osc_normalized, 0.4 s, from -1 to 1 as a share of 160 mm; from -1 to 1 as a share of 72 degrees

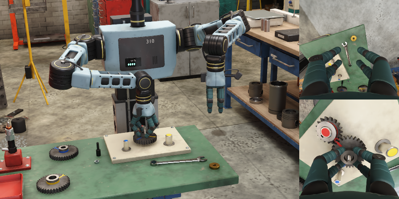R 331 -45 57, -1 0 -100, 61 80 -1, 15, tips 19 -16 129, 19 16 129, -19 16 129, -19 -17 129. L 555 164 227, 0 0 -100, 96 -30 0, 37, tips 19 27 131, 19 -27 131, -19 -26 131, -19 27 131. Base. Camera 1954 -373 796, -92 20 -34, 23 97 -4

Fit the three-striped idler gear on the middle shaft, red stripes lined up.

[0.000, 0.001, -0.040, 0.000, 0.000, 0.000, 0.99, 0.003, -0.014, 0.008, 0.000, 0.026, 0.017, 0.000, 0.026, 0.017, 0.000, -0.036, 0.028, 0.000, 0.000, 0.000, 0.000, 0.000, 0.000, 0.34, 0.000, 0.000, 0.000, 0.000, 0.000, 0.000, 0.000, 0.000, 0.000, 0.000, 0.000, 0.000, 0.000, 0.000, 0.000]
